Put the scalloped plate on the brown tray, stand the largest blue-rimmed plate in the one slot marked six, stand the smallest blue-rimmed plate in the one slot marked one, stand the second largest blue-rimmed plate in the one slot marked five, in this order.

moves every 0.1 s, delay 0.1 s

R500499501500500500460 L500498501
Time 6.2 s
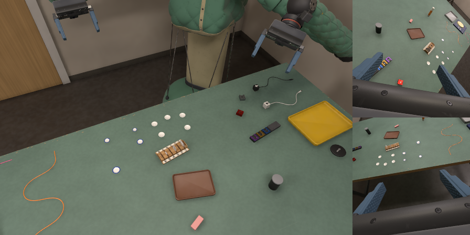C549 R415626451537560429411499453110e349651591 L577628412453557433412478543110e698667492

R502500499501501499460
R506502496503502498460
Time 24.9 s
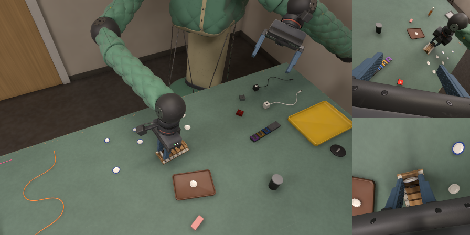C549 R489689364486599491446500584029e430636478 L577628412453557433412478543110e698666492

hold
hold
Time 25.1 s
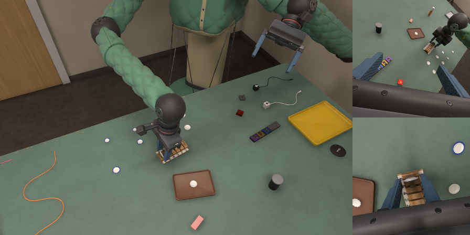C549 R489689364486599491446500584038e430636478 L577628412453557433412478543110e698666492

hold
R500493501
R500488502
R501485502501499498500
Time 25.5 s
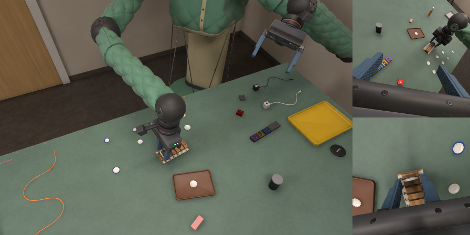C549 R489688364486599491446500584038e430636477 L577628412453557433412478543110e698666492

R502486503502499495485
R503489504504500492500
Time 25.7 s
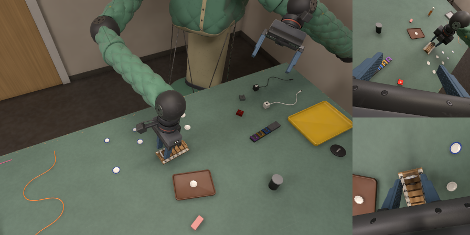C549 R489685365487599492446500584038e429635477 L577628412453557433412478543110e698666492

R504493504506500491500
R504498504505499492500
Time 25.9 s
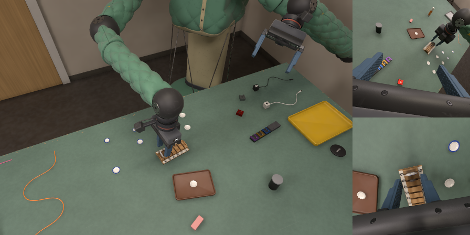C549 R490683365492600494446500584037e429635477 L577628412453557433412478543110e698666492

R503500503503499495500
R500501502501500498500
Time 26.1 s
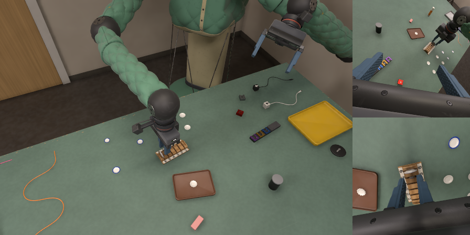C549 R491683366498600498445500584023e430636477 L577628412453557433412478543110e698666492

hold
R500498502
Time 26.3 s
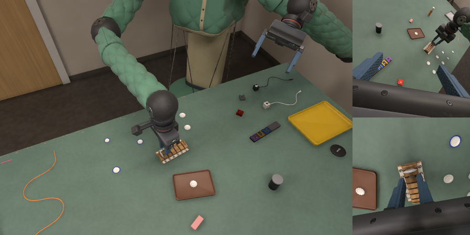C549 R491683366500600499445500584023e430636477 L577628412453557433412478543110e698666492

hold
R499499502
R499502501
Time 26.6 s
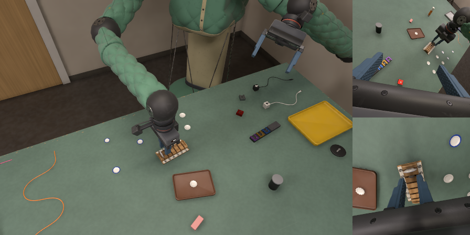C549 R491683366500600499445500584023e430636477 L577628412453557433412478543110e698666492

R499506501
R500509502
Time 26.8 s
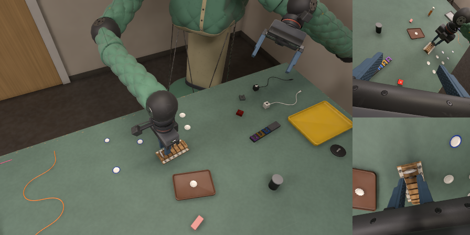C549 R491684366500600499445500584023e430636478 L577628412453557433412478543110e698666492

R500510502
R500508502
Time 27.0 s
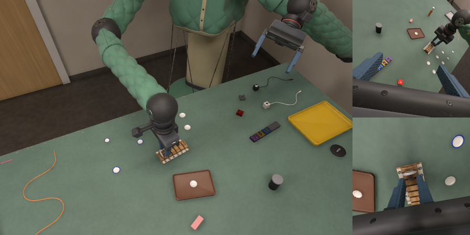C549 R491687366500600500445500584023e430638478 L577628412453557433412478543110e698666492

R500506501
R500504501
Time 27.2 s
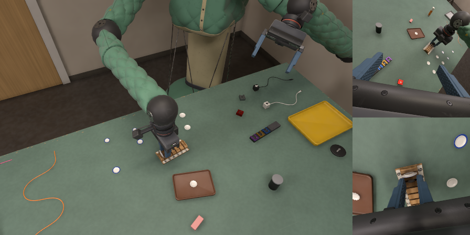C549 R491689366500600499445500584023e430639478 L577628412453557433412478543110e698666492

R500502501
hold
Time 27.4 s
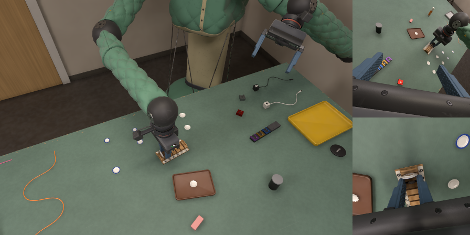C549 R491690366500600499445500584023e430639478 L577628412453557433412478543110e698666492

R499499502500500500488
hold
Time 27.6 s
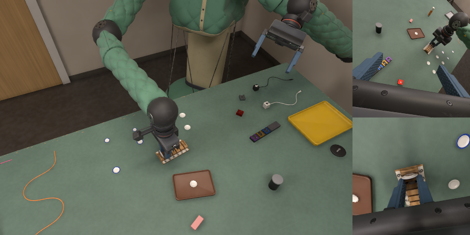C549 R491690366500600499445500584023e430639478 L577628412453557433412478543110e698666492

hold
hold
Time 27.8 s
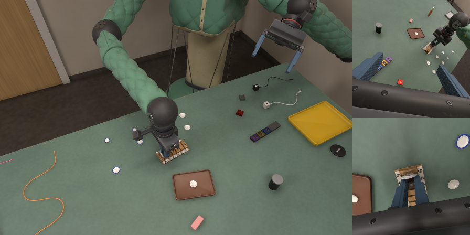C549 R491690366500600500445500584014e430639478 L577628412453557433412478543110e698666492

hold
hold
R500495501
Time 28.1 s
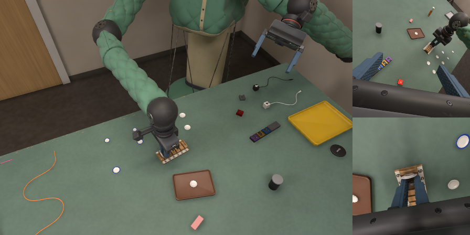C549 R491690366500600500445500584014e430639478 L577628412453557433412478543110e698666492

R500491502
R504486504501500499500
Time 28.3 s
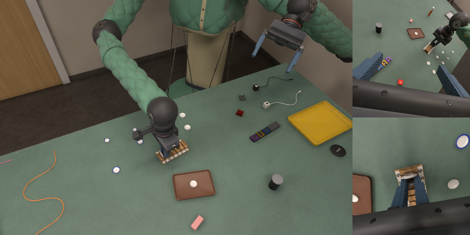C549 R491689366500600500445500584014e430639478 L577628412453557433412478543110e698666492

R509485507502499497500
R519487513503499494500
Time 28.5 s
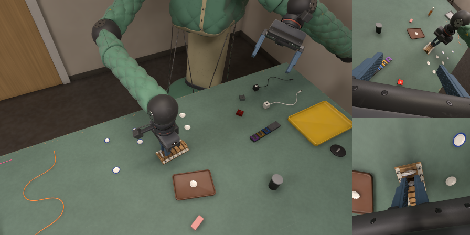C549 R492687367501600501445500584014e430638478 L577628412453557433412478543110e698666492

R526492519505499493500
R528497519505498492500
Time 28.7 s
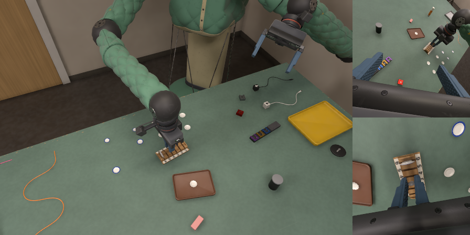C549 R497685369505600503445500583014e430638478 L577628412453557433412478543110e698666492

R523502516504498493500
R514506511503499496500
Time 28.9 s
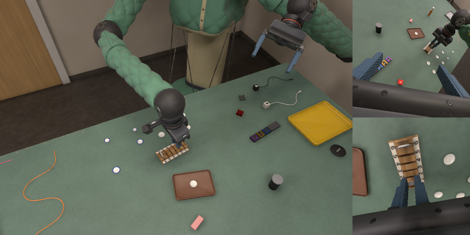C549 R503684373511599507443501582014e431640478 L577628412453557433412478543110e698666492

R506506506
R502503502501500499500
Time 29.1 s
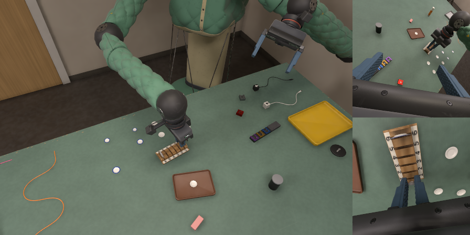C549 R505686375513599509443500582014e432643478 L577628412453557433412478543110e698666492

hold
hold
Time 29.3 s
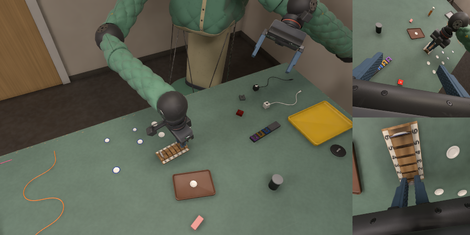C549 R505687375513599509443500582014e432643478 L577628412453557433412478543110e698666492

R499499502
R499498502499500500500
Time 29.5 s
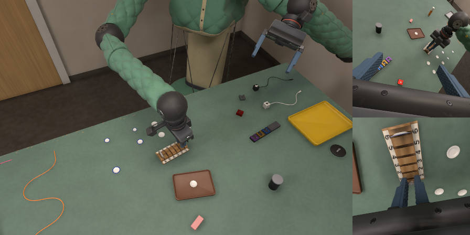C549 R505687375513599509443500582014e432643478 L577628412453557433412478543110e698666492

R499496501498500502500
R499493501497499504500
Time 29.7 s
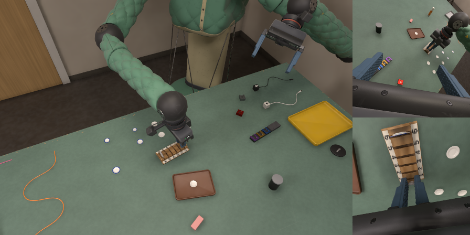C549 R505687375513599509443500582014e432643478 L577628412453557433412478543110e698666492

R500494501495498507500
R499498501494497508500
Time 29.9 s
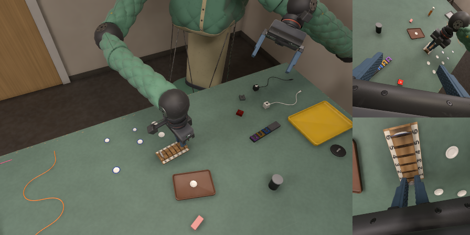C549 R505686375509599506442500581014e432642478 L577628412453557433412478543110e698666492

R499501501495498507500
R499502501496499504500
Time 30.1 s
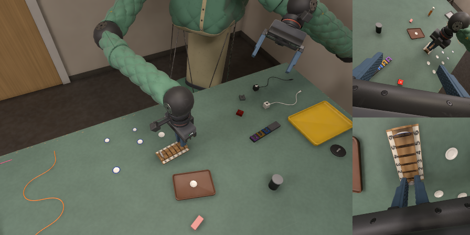C549 R505686375503600502440500580014e431641478 L577628412453557433412478543110e698666492

R499501501
hold
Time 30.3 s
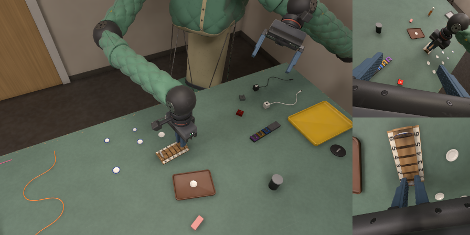C549 R505687375501600500440501580014e431640478 L577628412453557433412478543110e698666492

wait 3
R500499502
R500500502
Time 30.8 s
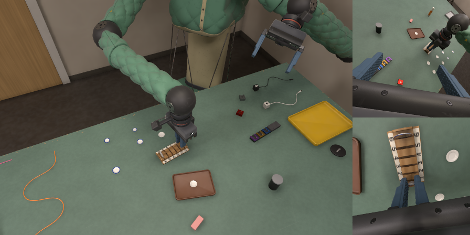C549 R505687375501600500440501580014e431640478 L577628412453557433412478543110e698666492

R500501501500501501500
R500502501
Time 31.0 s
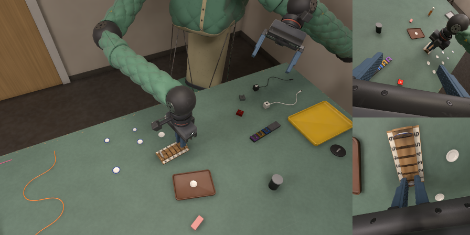C549 R505687375501600500440501580014e430640478 L577628412453557433412478543110e698666492

R501502502
R500501502
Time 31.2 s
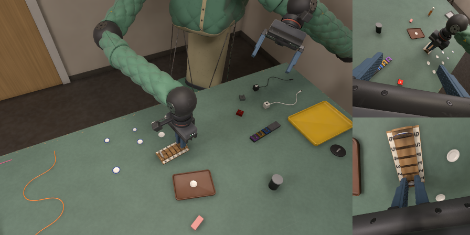C549 R505688375500600500441500580014e431640478 L577628412453557433412478543110e698666492

R500500502
R500501502
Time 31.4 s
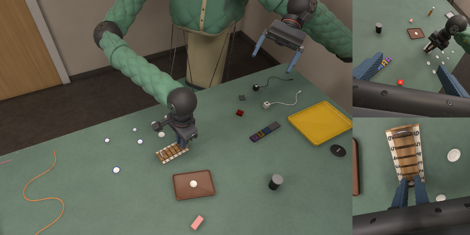C549 R505689375500600500441500580014e431641478 L577628412453557433412478543110e698666492

R500502502
R500501501
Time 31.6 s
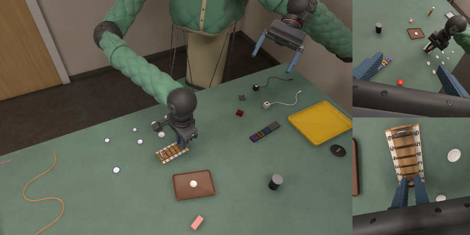C549 R505689375500600500441500580014e431641478 L577628412453557433412478543110e698666492

hold
hold
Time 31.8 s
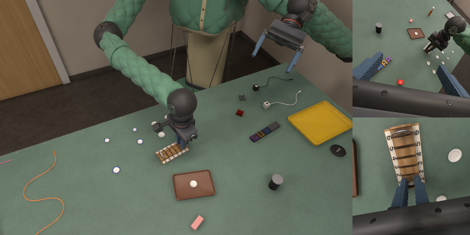C549 R505690375500600500441500580014e431641478 L577628412453557433412478543110e698666492

hold
R500498502500500499509
hold
